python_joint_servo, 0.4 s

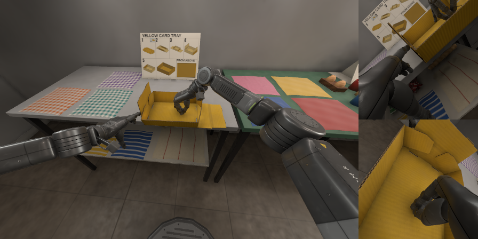R joints 93 7 -76 51 101 -68 -43, 616 53 857, 1 0 -100, 13 99 0, 0, tips 12 42 123, 21 48 125, 4 50 125, -12 51 122, -28 90 109. L joints 110 82 -113 135 32 -45 67, 464 270 847, 29 -7 -95, -93 20 -30, 96, tips 15 13 123, 33 -147 92, 4 -106 125, -13 -106 122, -28 -104 102. Torso joints 183. Base. Head 6 36. Camera 159 11 1267, 70 9 -71, 10 -99 -2
right.servo_j([1.623, 0.125, -1.327, 0.898, 1.770, -1.183, -0.759])
right.gripper.move(0.000)
right.move_thumb(0.012, 0.042, 0.123)
right.move_index(0.021, 0.048, 0.125)
right.move_middle(0.004, 0.050, 0.125)
right.move_ring(-0.012, 0.051, 0.122)
right.move_little(-0.028, 0.090, 0.109)
left.servo_j([1.917, 1.429, -1.981, 2.357, 0.566, -0.790, 1.168])
left.gripper.move(0.096)
left.move_thumb(0.015, 0.013, 0.123)
left.move_index(0.033, -0.147, 0.092)
left.move_middle(0.004, -0.106, 0.125)
left.move_ring(-0.013, -0.106, 0.122)
left.move_little(-0.028, -0.104, 0.102)
torso.move(0.183)
base.move(0.000, 0.000, 0.000)
head.move(0.106, 0.627)

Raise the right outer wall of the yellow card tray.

right.servo_j([1.609, 0.123, -1.332, 0.893, 1.768, -1.178, -0.765])
right.move_thumb(0.016, 0.054, 0.119)
right.move_index(0.021, 0.044, 0.122)
right.move_middle(0.004, 0.047, 0.124)
left.servo_j([1.891, 1.475, -2.000, 2.320, 0.580, -0.724, 1.094])
left.move_thumb(0.016, 0.013, 0.123)
left.move_index(0.019, -0.137, 0.103)
left.move_little(-0.028, -0.104, 0.103)
torso.move(0.182)
